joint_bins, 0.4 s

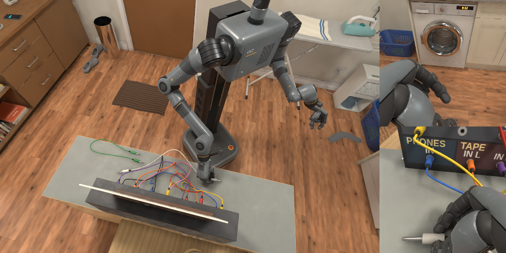R joints -32 32 -13 108 -10 -40 102, 400 -369 14, 36 35 -86, 52 -85 -13, 1, tips 17 33 124, 24 58 124, 6 44 69, -13 40 61. L joints -13 25 -26 125 -19 -80 115, 481 240 167, 48 -30 -82, -35 -93 14, 12, tips 17 -27 123, 25 -66 125, 6 -44 75, -13 -40 67. Torso joints 797. Base. Camera 594 -684 1076, -43 31 -85, 52 85 5

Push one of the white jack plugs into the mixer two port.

128 129 128 129 129 127 128 0 129 132 127 128 125 126 128 128 125 128 129 126 128 128 128 128 128 128 128 32 128 128 128 128 128 128 128 128 128 128 128 128 128 128 128 128
